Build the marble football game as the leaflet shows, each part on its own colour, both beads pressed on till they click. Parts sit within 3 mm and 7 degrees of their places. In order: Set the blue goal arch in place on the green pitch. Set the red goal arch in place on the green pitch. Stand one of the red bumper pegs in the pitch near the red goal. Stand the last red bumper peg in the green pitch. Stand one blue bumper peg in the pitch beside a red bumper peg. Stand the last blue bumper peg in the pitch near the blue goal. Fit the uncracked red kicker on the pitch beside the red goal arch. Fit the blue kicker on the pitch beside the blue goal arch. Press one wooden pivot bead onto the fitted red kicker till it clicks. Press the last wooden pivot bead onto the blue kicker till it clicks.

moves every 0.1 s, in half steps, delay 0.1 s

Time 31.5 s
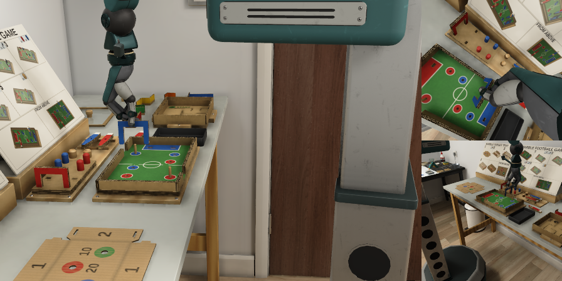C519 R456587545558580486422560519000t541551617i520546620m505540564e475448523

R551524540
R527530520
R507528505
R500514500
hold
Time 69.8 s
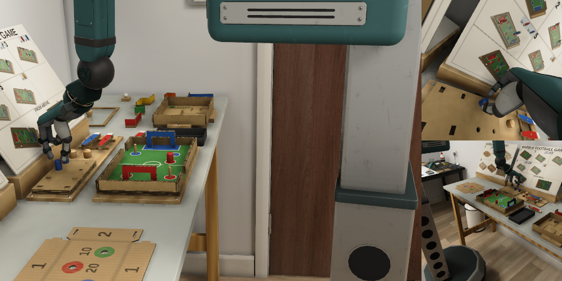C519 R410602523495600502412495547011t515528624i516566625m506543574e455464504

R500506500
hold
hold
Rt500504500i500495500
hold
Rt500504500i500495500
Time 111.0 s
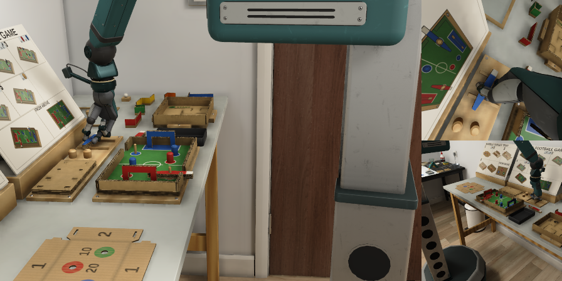C519 R423608566477580444530560574000t552553613i520545619m505540564e472485527

Rt496498502
Ri500501501
Ri500502501
hold
R500498500
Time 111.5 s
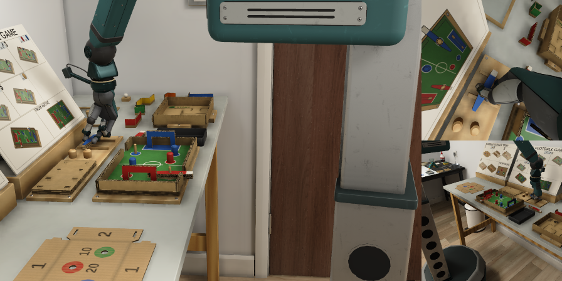C519 R423608566477580444530560574000t552551614i520544620m505540564e472485527

R500486500
R500468500500498500500
R507444498500490500500
R515432493500478500500
R528446487500462500500
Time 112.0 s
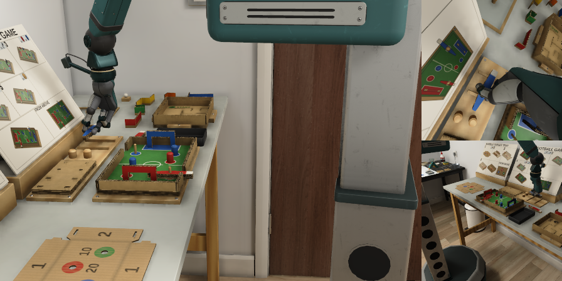C519 R424600566480580443526560576000t551551614i520545620m505540564e471478527

R540472483498446499500
R543490481499440497500
R543498481500438500500
R541500481500438500500
R539498480498438499500
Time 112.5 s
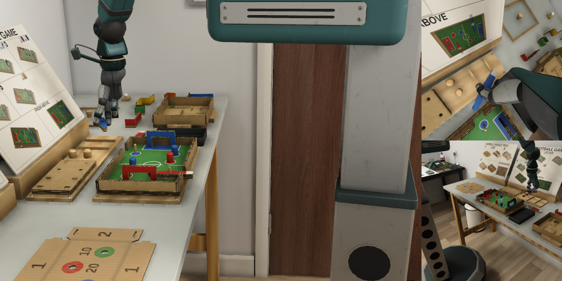C519 R436594561510580441486560579000t551551614i520545620m505540564e474466528

R537500479498438499500
R535500481500438500500
R533500480500438500500
R533500480498438499500
R531500479498440499500
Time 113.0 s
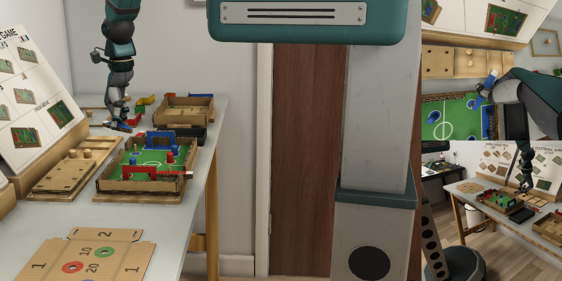C519 R447594556541580456445560558000t551551614i520545620m505540564e475461528

R529500479500440500500
R528506476500442500500
R525514479500446500500
R516524486500464500500
R507530492498482499500
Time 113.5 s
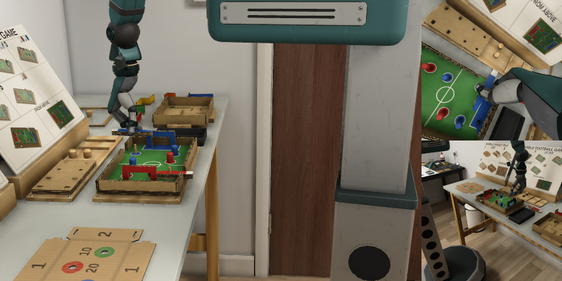C519 R455596551557580483423560523000t551551614i520545620m505540564e475458527

R503522497
hold
hold
hold
hold
hold
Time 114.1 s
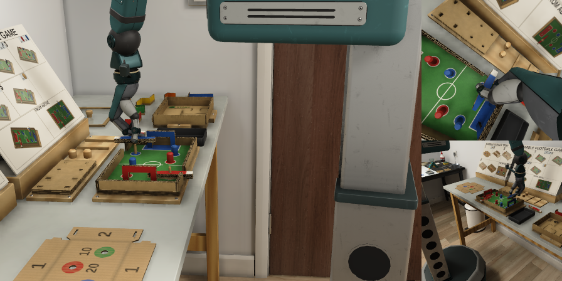C519 R455600551559580485423560519000t551551614i520545620m505540564e474461527

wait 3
R500504500502502501500
R500508500
R500510500500502500500
R500512500
R501514498
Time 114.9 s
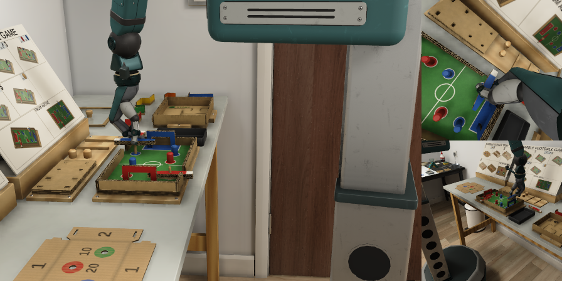C519 R455601551558580485423560521000t551551614i520545620m505540564e474463527

R501514498
R500516500
R500516500
R502510501
hold
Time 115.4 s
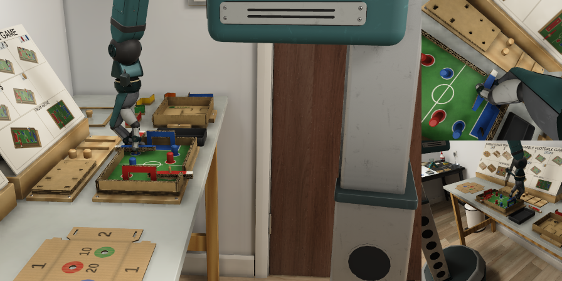C519 R455605551558580485423560521000t551550614i520545620m505540564e473466528

hold
hold
Rt503494502
hold
Rt502494502
Rt503494501
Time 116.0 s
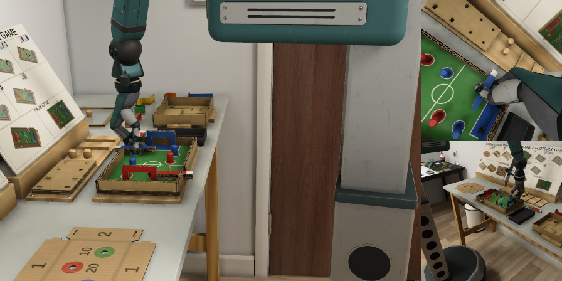C519 R455605551558580485423560521000t553546616i520545620m505540564e473466528

Rt503498500
Rt503499499
Rt503501499
Rt504501498
hold
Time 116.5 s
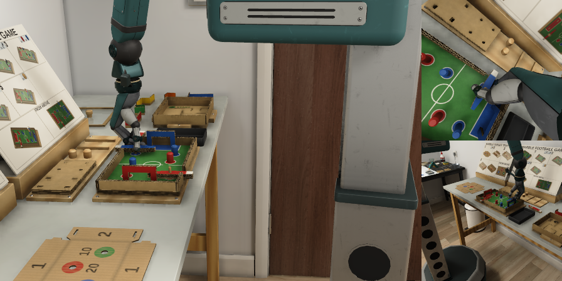C519 R455605551558580485423560521000t558543615i520545620m505540564e473466528

Rt504501498
Rt503501498
Rt503501498
R500500500t511502494
R499494502t510502494
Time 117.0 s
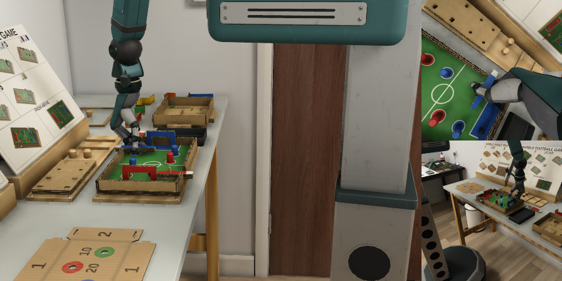C519 R455605551558580485423560521000t563544612i520545620m505540564e473466528

R499486502t510502494
R500478500t502502498
R502476501t496502502
R500470500t493502504
R500464500t493502504
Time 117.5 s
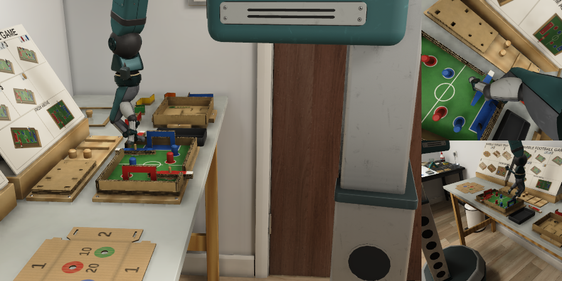C519 R455601551558580485423560521000t571547608i520546620m505540564e474463528

R500474500
Rt497501502
Rt498500501
hold
hold
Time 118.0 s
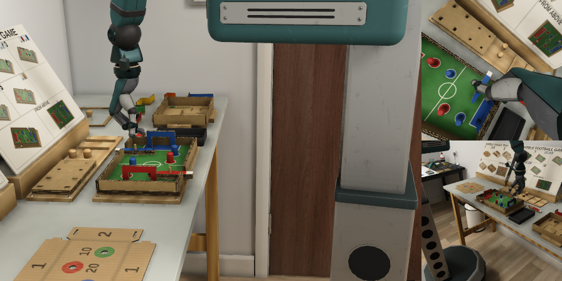C519 R455596551558580485423560521000t564549612i520546620m505540564e475458527

R500486500t490494505i503517505m500496514
R496472499502502501500t465475513i503529505m500517551
R482466496508508507500t458470512i503534504m501537556
R467468492515514516500t465472507
R451480489522520523500t481482501m501527514
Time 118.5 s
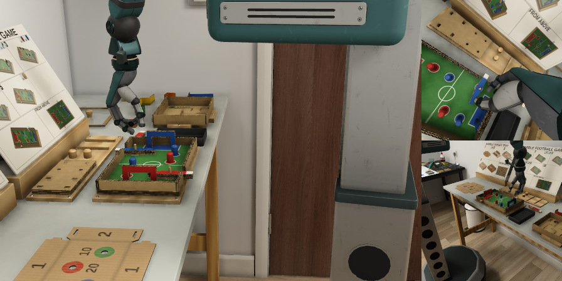C519 R453591551554583486421556526029t530525625i523576625m506560617e475454525

R442494485523524530500t490490500i500503500m500514505
R437502486522526533500
R437504486521526537500
R437506486517524540500
R439512486515522540500
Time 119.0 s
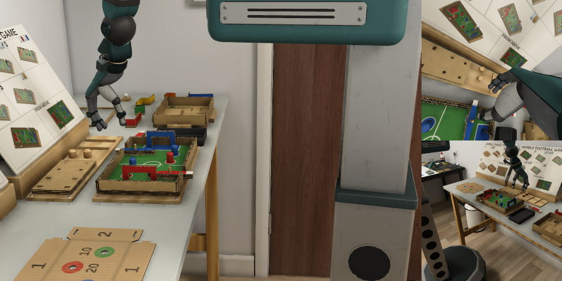C519 R436590548525597494418524552056t515511625i524582625m506582626e471449519

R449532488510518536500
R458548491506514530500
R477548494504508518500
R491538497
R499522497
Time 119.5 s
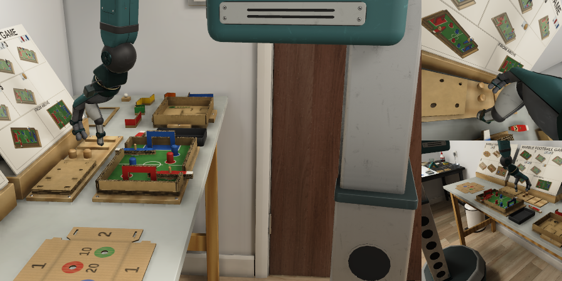C519 R424599546500600500423500564056t515511625i524582625m506582626e465460518

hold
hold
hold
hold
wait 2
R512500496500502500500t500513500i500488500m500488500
